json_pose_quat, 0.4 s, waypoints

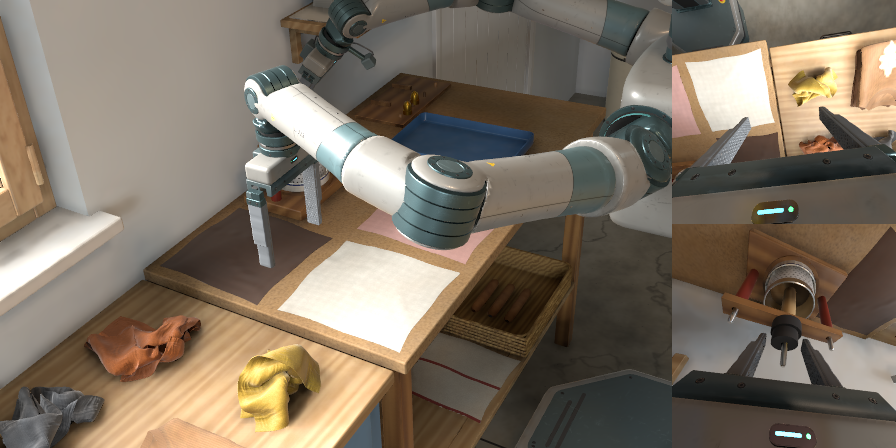R 835 83 215, 56 12 -82, -20 98 0, 65. L 529 533 227, 0 0 -100, 0 100 0, 128. Base. Camera -193 1446 990, 48 -69 -54, -85 -53 -7
{"right": {"position": [0.835, 0.083, 0.215], "rotation": [0.297, -0.098, 0.949, 0.032], "gripper": 0.065}, "left": {"position": [0.529, 0.533, 0.227], "rotation": [0.001, 0.000, -1.000, 0.001], "gripper": 0.128}, "base": [0.000, 0.000, 0.000]}

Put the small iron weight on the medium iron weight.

{"right": {"position": [0.759, 0.061, 0.223], "rotation": [0.298, -0.096, 0.949, 0.031]}, "left": {"rotation": [0.000, 0.000, -1.000, 0.000]}}
